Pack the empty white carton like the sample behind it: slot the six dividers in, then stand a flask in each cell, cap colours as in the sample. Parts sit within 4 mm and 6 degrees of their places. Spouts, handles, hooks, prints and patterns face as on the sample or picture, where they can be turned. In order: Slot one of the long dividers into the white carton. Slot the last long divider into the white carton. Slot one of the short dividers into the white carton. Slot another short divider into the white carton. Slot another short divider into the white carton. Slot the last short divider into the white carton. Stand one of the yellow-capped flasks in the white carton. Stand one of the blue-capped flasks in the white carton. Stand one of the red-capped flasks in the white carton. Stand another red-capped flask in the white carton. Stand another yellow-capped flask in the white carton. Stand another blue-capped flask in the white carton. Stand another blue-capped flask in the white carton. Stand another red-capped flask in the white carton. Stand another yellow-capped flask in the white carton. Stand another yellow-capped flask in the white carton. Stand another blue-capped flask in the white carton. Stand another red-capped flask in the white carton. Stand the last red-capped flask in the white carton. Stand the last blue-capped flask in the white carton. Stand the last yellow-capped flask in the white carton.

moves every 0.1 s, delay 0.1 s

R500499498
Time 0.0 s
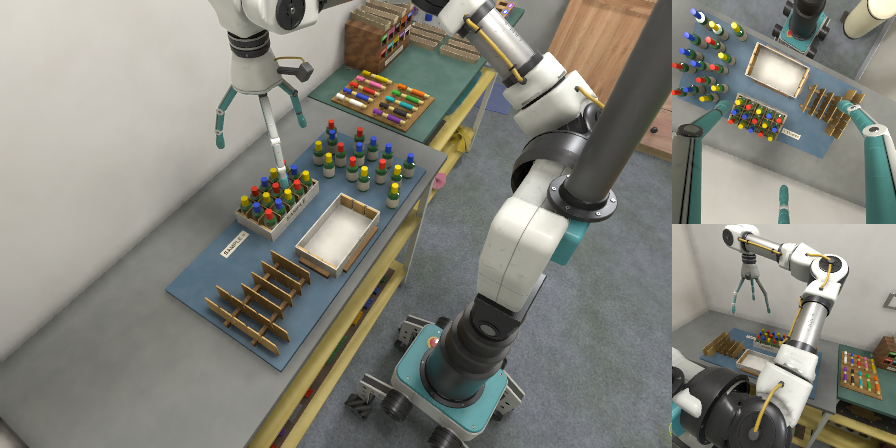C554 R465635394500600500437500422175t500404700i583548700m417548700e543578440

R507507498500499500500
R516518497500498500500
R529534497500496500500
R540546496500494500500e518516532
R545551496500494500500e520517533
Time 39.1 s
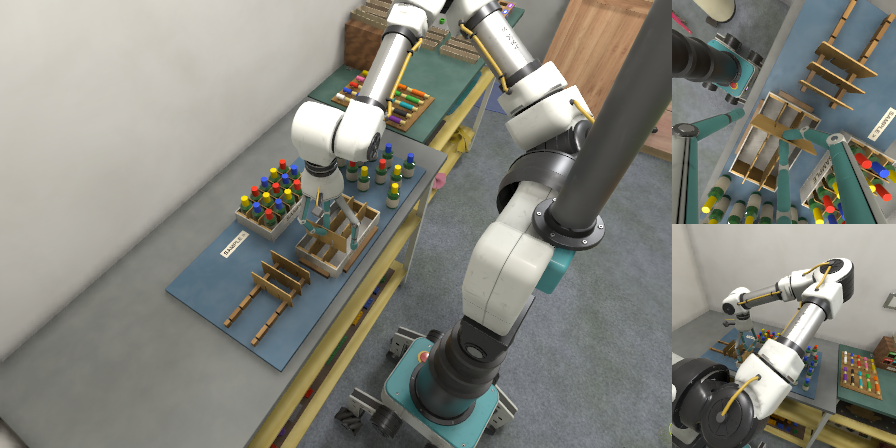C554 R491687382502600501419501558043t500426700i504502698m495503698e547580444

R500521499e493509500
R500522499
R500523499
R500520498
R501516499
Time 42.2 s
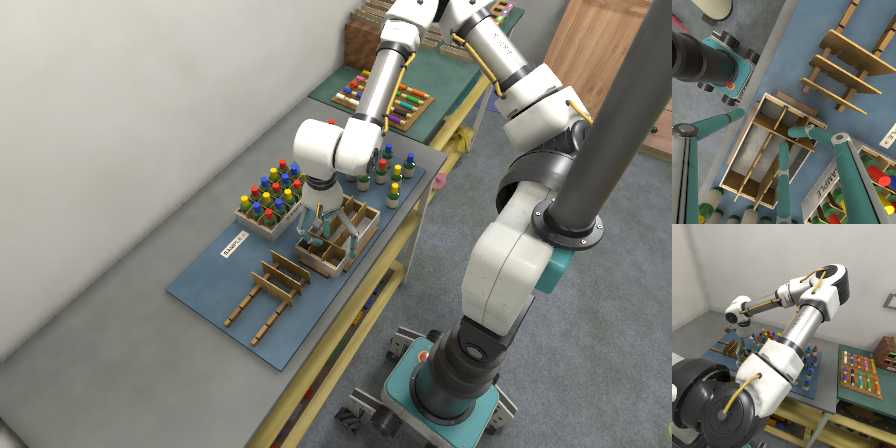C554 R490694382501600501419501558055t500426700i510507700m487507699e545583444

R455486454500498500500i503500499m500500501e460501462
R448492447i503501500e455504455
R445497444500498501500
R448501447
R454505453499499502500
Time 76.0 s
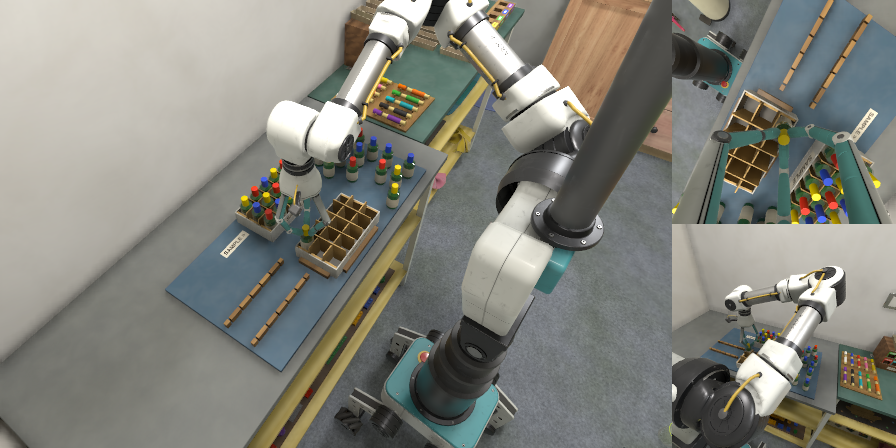C554 R480689384500600500417500556012t500487698i511506698m490506698e543585443

R500510499
hold
hold
hold
hold
Rt500506498i492495497m508495497
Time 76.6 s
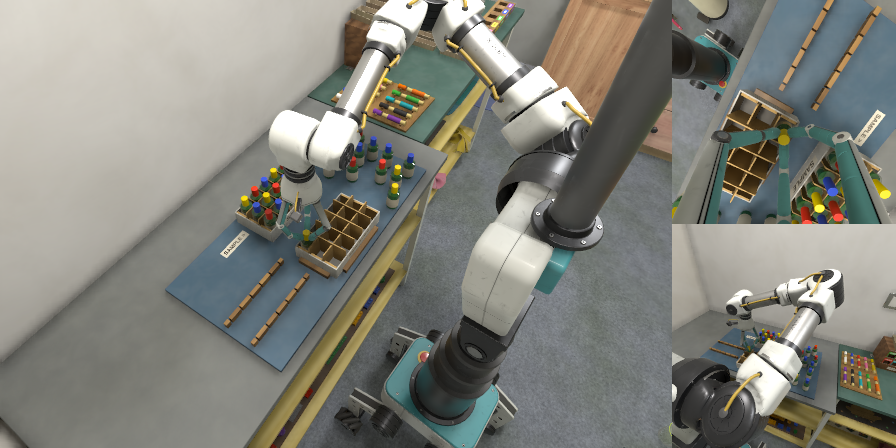C554 R480692384500600500417500556012t500487698i511506698m490506698e542587443

R500498498t500500501i500500501m500500501
Rt500499500i501500500m499500500
R500497498t500499500i501501500m499501500
R501491499t500498499i501501499m499501499
R502484501t500497499i502501499m498501499
R507479514t500497500i503501500m497501500
R514478530i503502500m496502500
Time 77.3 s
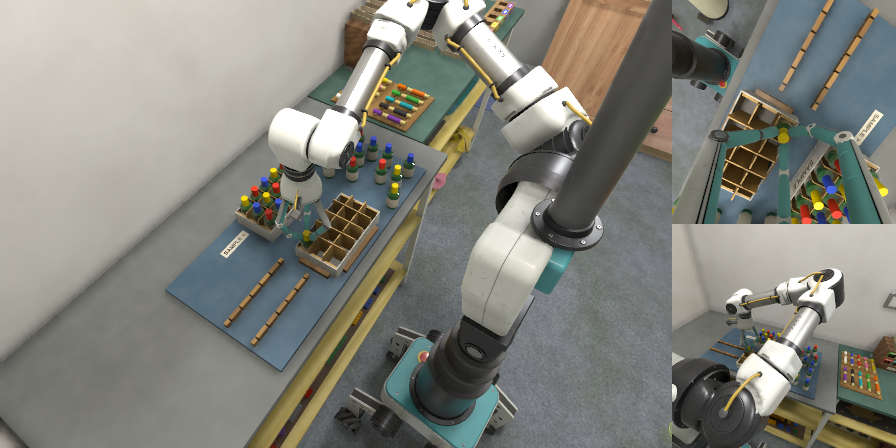C554 R480690384500600500417500556019t500483698i514508698m487507698e543586444

R521483546t500498501i503502501m496502501e543496528
R527488557t500498501m497502501e551501533
R529494563t500498501i502501501e555505534
R530497566m499501501e558508533
R530499567t500499500e558511530
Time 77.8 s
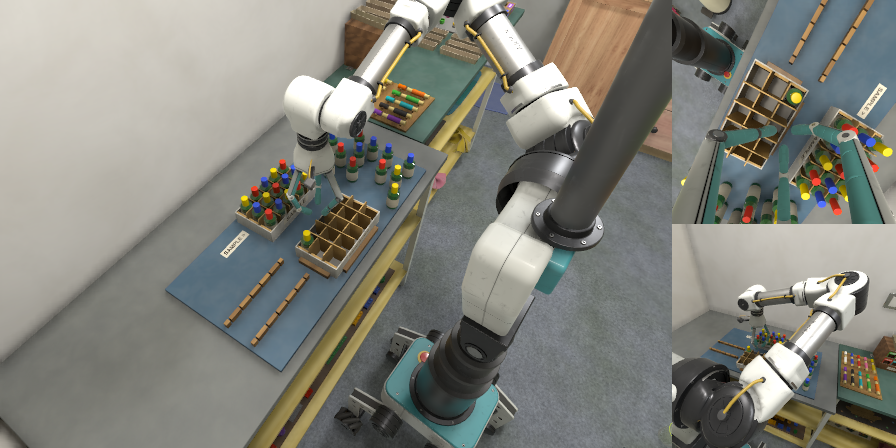C554 R487685400500600500417500556027t500480699i517510699m483510699e558585453

R531499567t500499500i501501500e559512527
R531499566e558515524
R530499566e557514520
R530499566
R530499567
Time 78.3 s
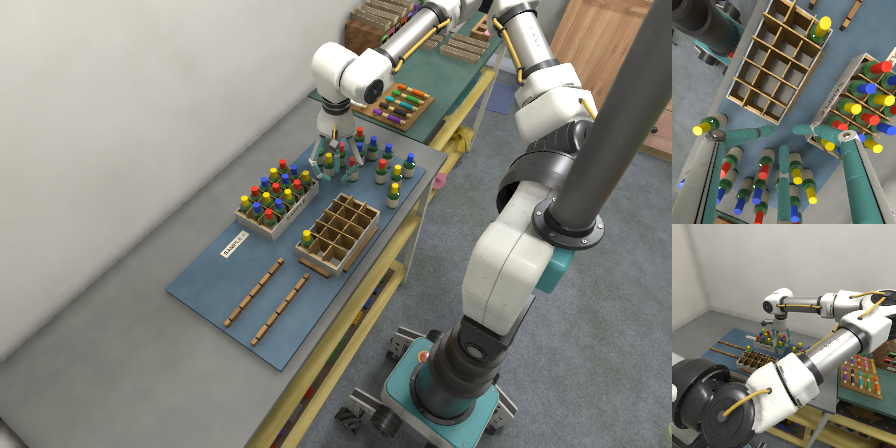C554 R499685426500600500417500556030t500479699i519511699m482510700e580589463

R531500566
R531501565e548518509
R527504558e540515506
R522505549
R515505531
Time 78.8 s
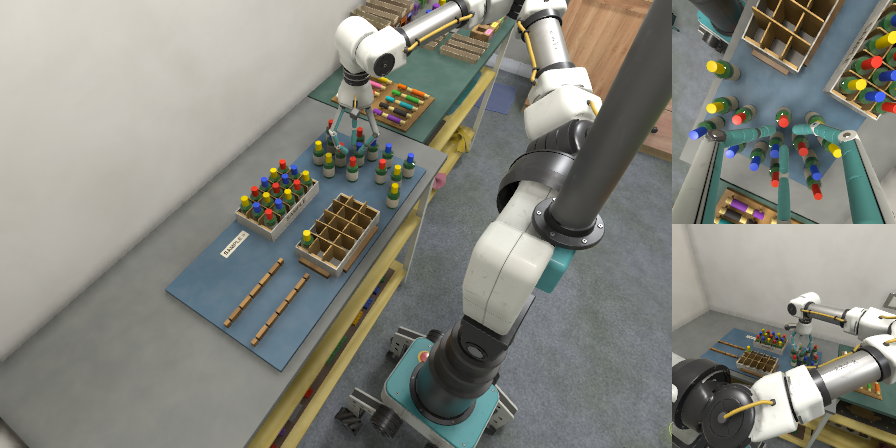C554 R510685451500600500417500556030t500479699i519511699m482510700e599596467

R508502517
hold
hold
hold
hold
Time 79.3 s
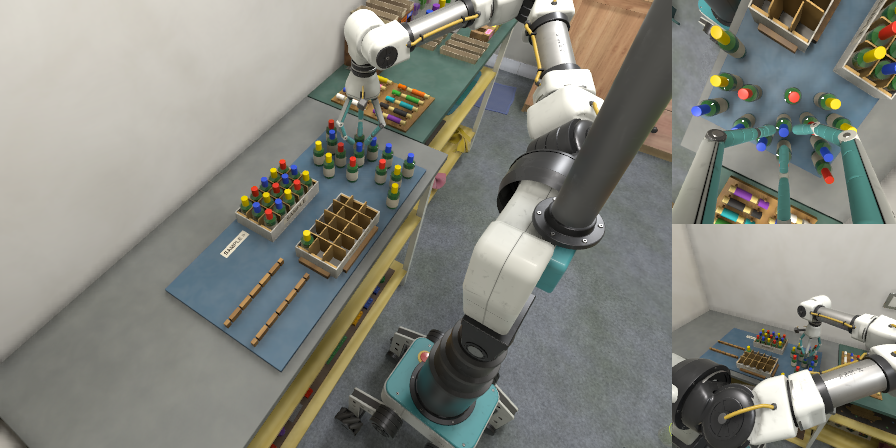C554 R514687459500600500417500556030t500479699i519511699m482510700e604598468

R500507498t500502500i498499500m503498500
R500514497t500505500i496498500m505497500
R500519497m505497500
R500518497t500505500i496498500m504498500
R500512498t500504500i496498500
R500507498t500501500i500499500
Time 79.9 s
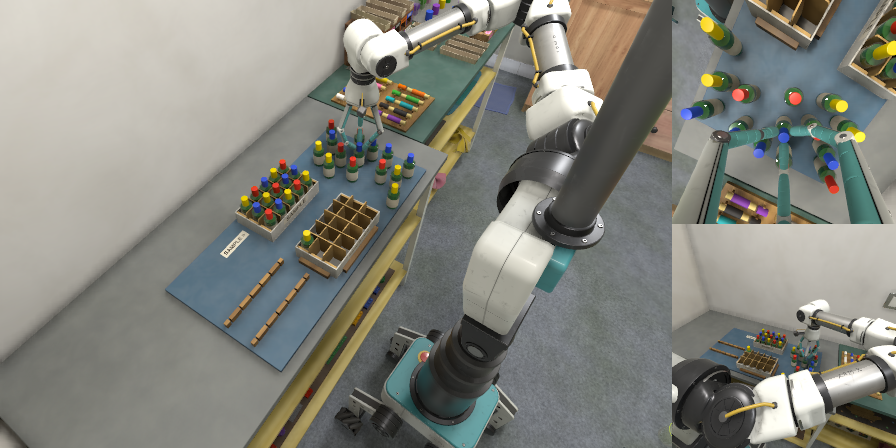C554 R514692459500600500417500556018t500485699i514508699m488507700e603600468

Rt500506498i493496498m509495497
Rt500507497i491495496m512493495
Rt500505498i494497498m508495497
R500497499t500505499i493496498m508495497
R500483499t500507498i492495497m510494496
R500466499t500508497i490494496m512493495
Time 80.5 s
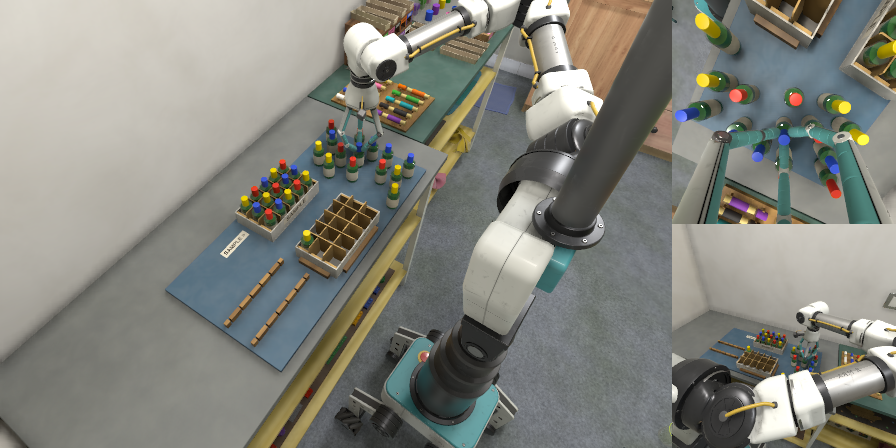C554 R514693459500600500417500556013t500487699i512506699m489506699e603601469

R500446498t500508497i490495496e507481494
R500433494t500507498m510493496e506476492
R495431481m511492496e499470490
R490437464t500509497i488494495m513491494e489469489
R484454446t500511496i487493495m515491494e478471489
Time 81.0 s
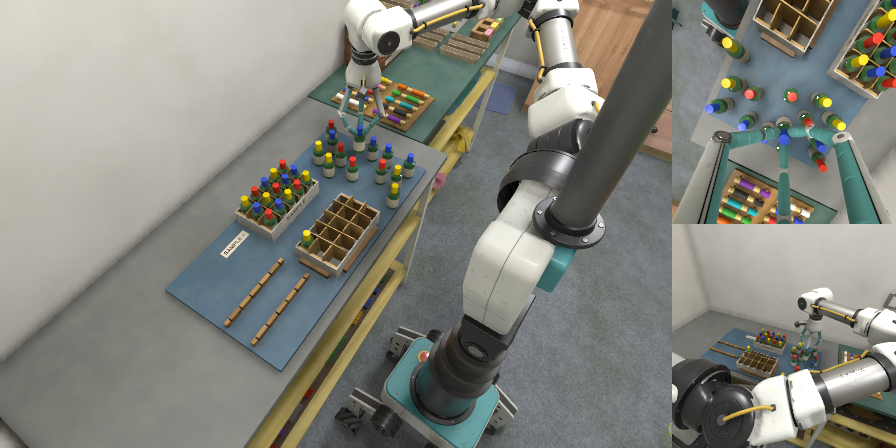C554 R513674457500600500417500556013t500487699i512506698m490506699e604591466

R480470433i486493495e469472488
R478485425e462475487
R477493422m516490494e458476486
R477497421m516490493e454477483
R476498420e452478481
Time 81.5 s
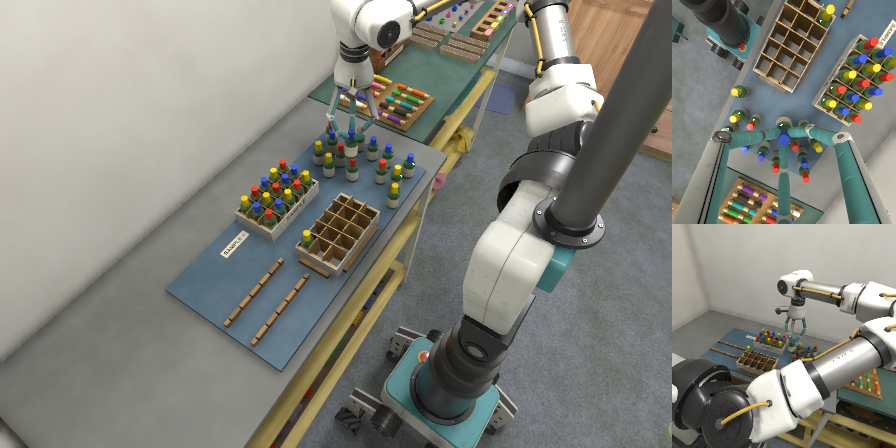C554 R506664435500600501417500556012t500488698i511506698m490506699e593582462

R476499420e449480478
R476499420t500510497m515490494e448480474
R477500420e447482471
R477501420e446484468
R477508422e445489466
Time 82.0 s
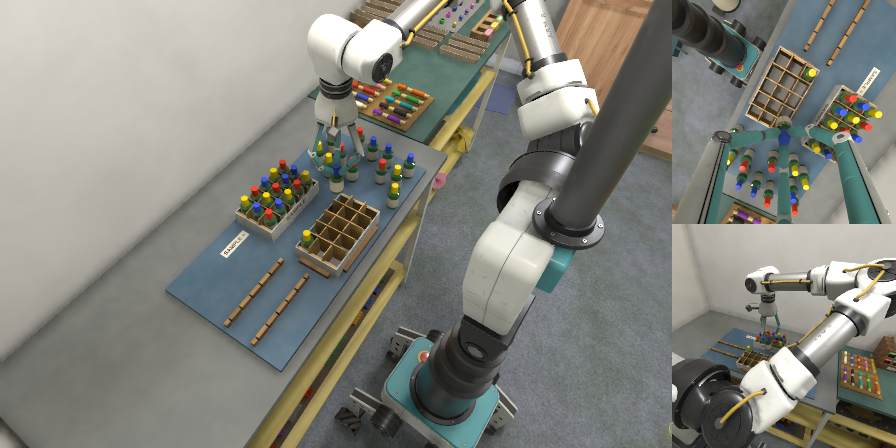C554 R497664406500600501417500556012t500488698i511506698m490506699e572573452

R478517427t500509497i488493495m514491494e445495466
R483529442e453502473
R488535459m514492494
R495530477i488494495
R498518489
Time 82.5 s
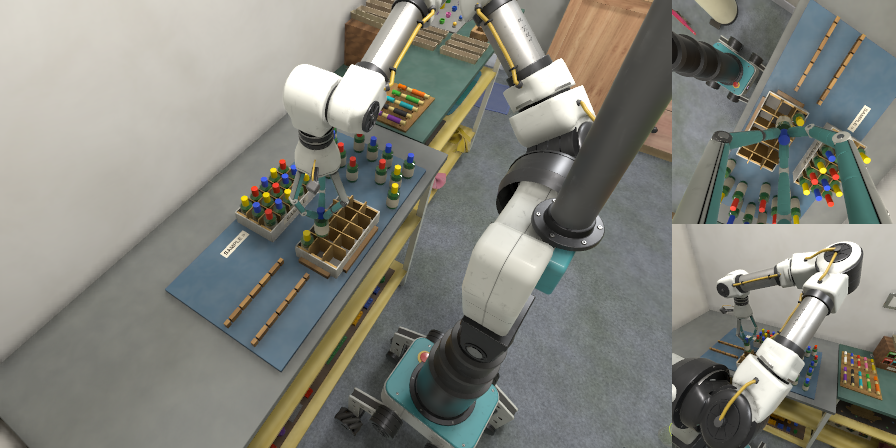C554 R489671381501600501417500556012t500488698i511506698m490506699e552571440

hold
hold
hold
hold
R501501499
R501503499501500500500
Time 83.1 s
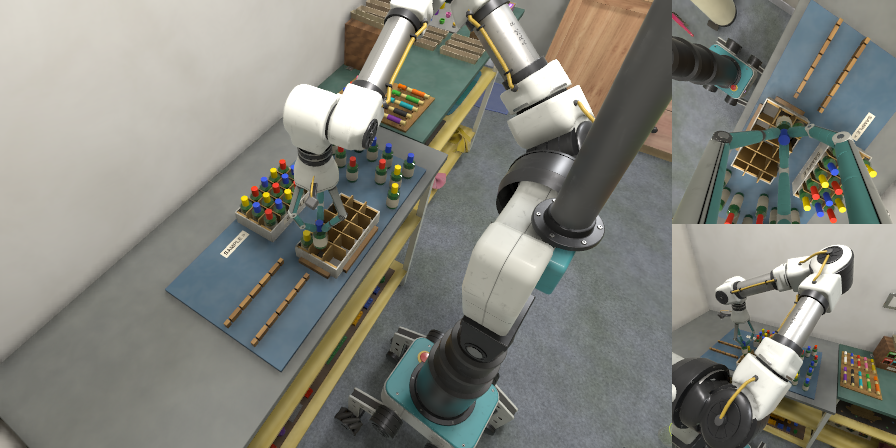C554 R488676379500600500417500556012t500488698i511506698m490506699e549572439

R501507499
R500512498
R500521498m514490494
R500530498
R500535499
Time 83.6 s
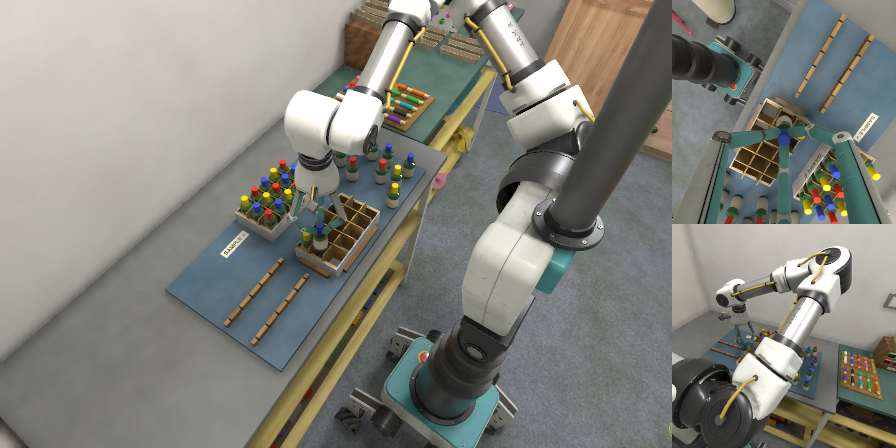C554 R488679379500600501417500556012t500488698i511506698m490506699e548574439

R500534499e487515500
R500527498
R500518498
R500510498
hold
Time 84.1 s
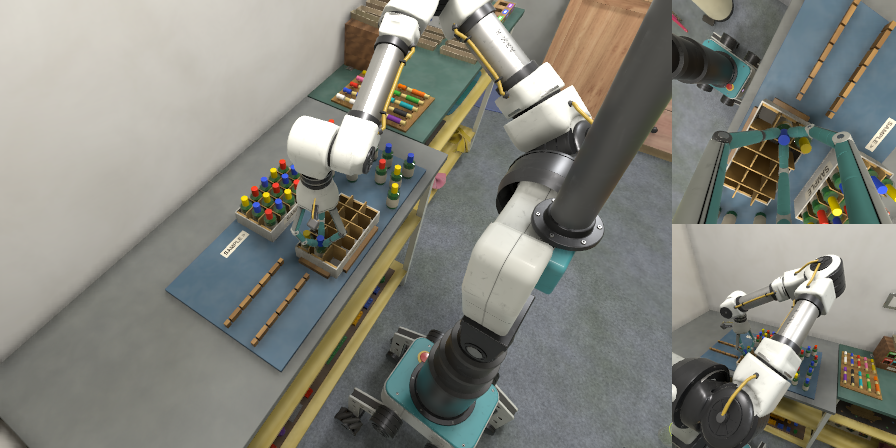C554 R488692379500600501417500556012t500487698i511506698m490506699e543579439

R501501499
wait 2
Rt500505499i494497498m507495497
R500498499t500501500i500500501m500500501
Rt500499500i501500500m499500500
R500497499t500498500i501501500m499501500
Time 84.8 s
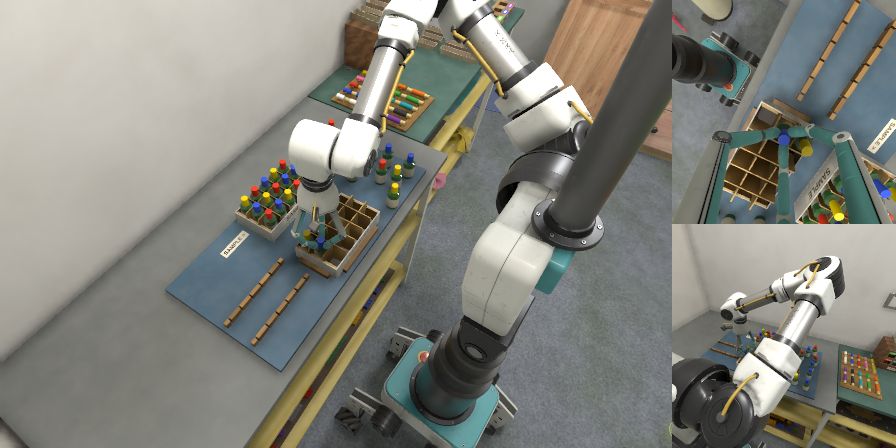C554 R488692379500600501417500556014t500487699i512506699m489506700e543579439

R500491499i501501499m498501499
R501484501t500498500i502501500
R505479514t500495500i505503500m494503500
R510479529t500495500m495503500
R515483547e543497529
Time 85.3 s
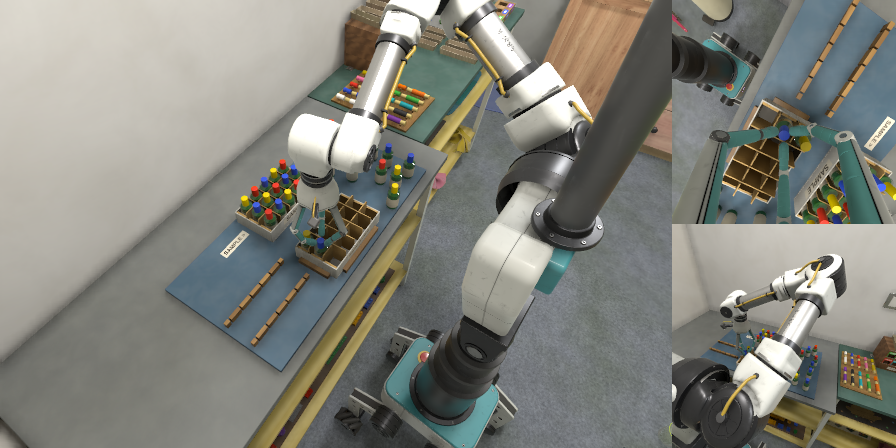C554 R489688381500600501417499556024t500481699i516509699m484509699e547577442

R518489558
R520494565
R521497567
R522498568e556512532
R522499568t500499500e554514528
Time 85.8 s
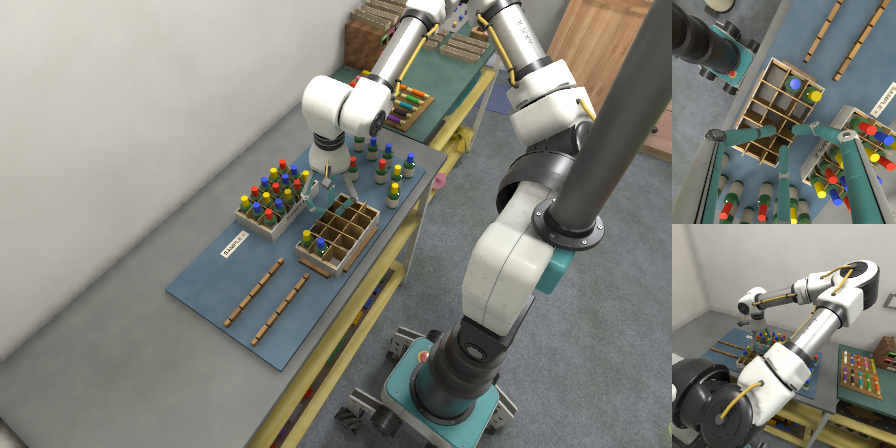C554 R495685400500600500417500556029t500479699i518510699m482510699e563578452

R521499567e553513524
R521499567e552516522
R521500568i500501500e550517519
R521501566e548519517
R519504559e541519514
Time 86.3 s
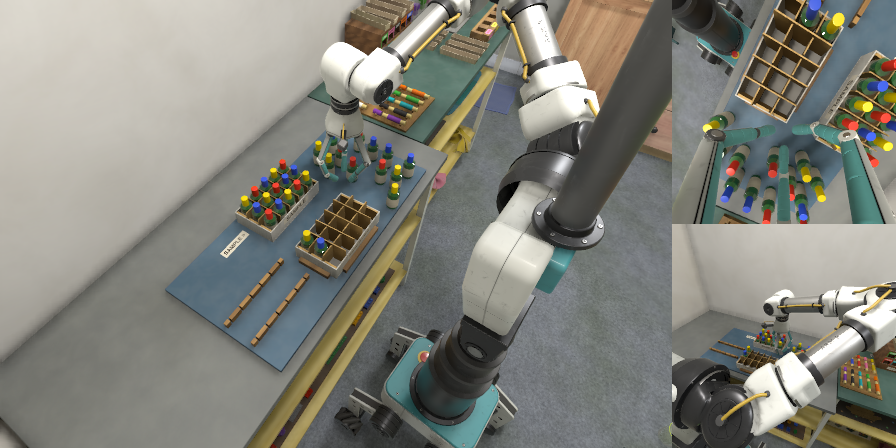C554 R504685429500600500417500556030t500478699i518511699m482510699e587585462

R515505549e533517511
R510505532e520512507
R506503517e512507504
hold
R501500501500500500500
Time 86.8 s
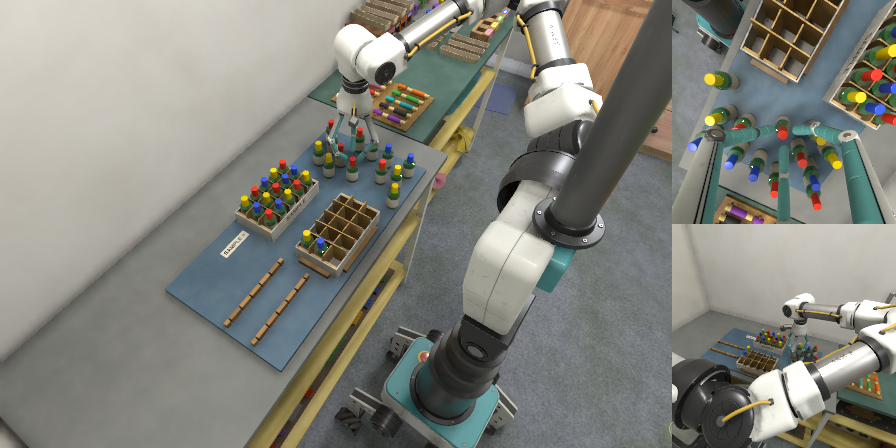C554 R508687444500600500417500556030t500478699i518511699m482510699e594589465

hold
hold
hold
R500506498t500502500i499499500m502499500
R500513497t500504500i497498500m504498500
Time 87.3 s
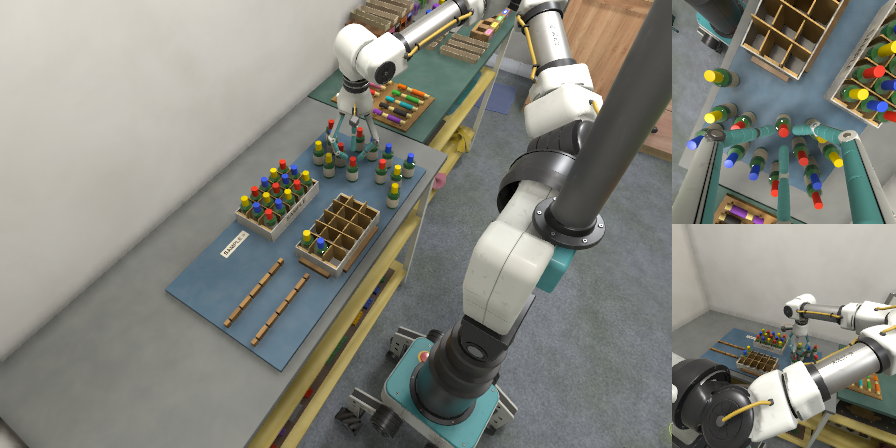C554 R509687445500600500417500556030t500479699i518511699m482510699e595589465

R500518497
R500517498t500504500i497498500m504498500
R500512498t500504500i497498500m504498500
R500507499
Rt500503500i497498500
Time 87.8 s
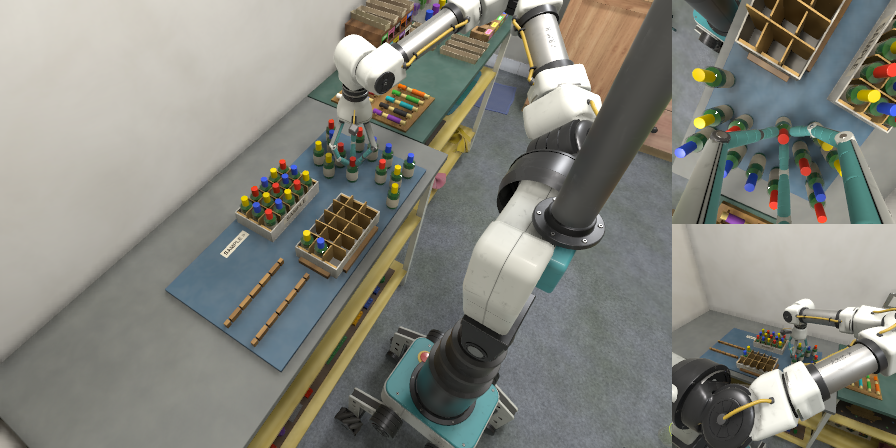C554 R509693445500600500417500556017t500485699i514508699m488507699e594592466

Rt500503499i497498499m505497498
Rt500506498i493496497m509495496
R500497498i493496497m509494496
R500486498t500507498i491495497m511494496
R500471498t500509497i489494496m513492495e507489496
R500452499e510482493
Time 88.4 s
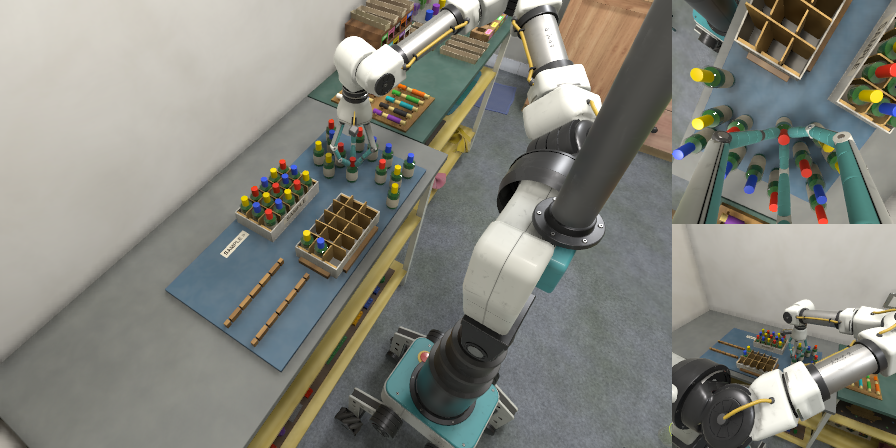C554 R509693445500600500417500556013t500487699i511506698m489506698e594592466

R500438497e511476490
R499432488t500510496i487493494m514491494e508473488
R497435476t500512496i485492494m516490494e501471486
R494448458t500513495i483491493m518489492e491471485
R491463444e480473484
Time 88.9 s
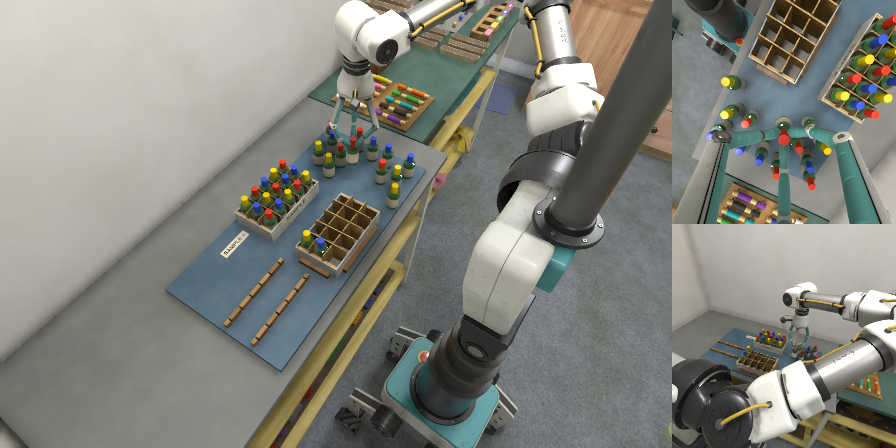C554 R508673443499600500417499556012t500488698i511506698m490506698e597583462

R489478433e472475483
R488489428e466477482
R488495425e463478480
R488498424e460479477
R489499424e459480475
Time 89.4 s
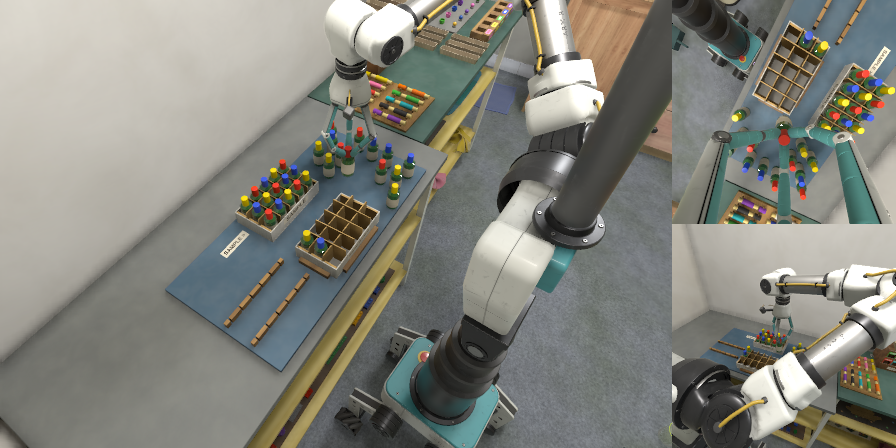C554 R504663417500600501417499556012t500488698i511506698m490506699e583571453

R489499425e458481472
R488500425e456482470
R489503425e455484467
R489512428e453488466
R490522433e453494467
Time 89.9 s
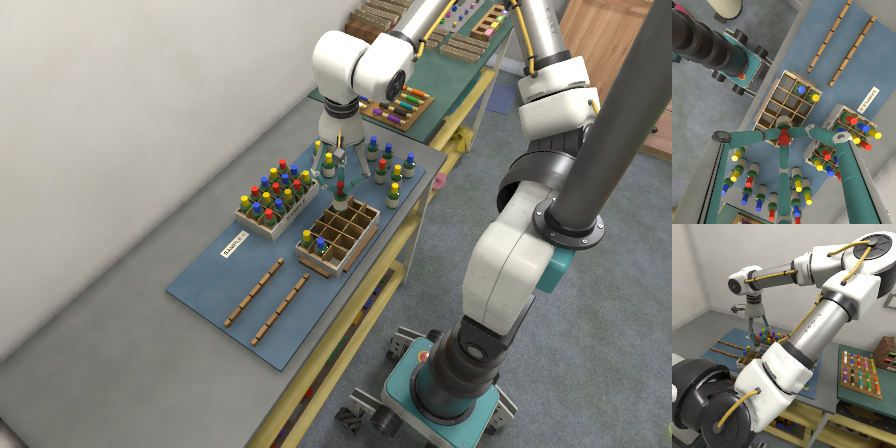C554 R499664392500600501417499556012t500488698i511506698m490506699e569564444

R492532450e458502475
R495536467e467507484
R498528483
R500516492
hold
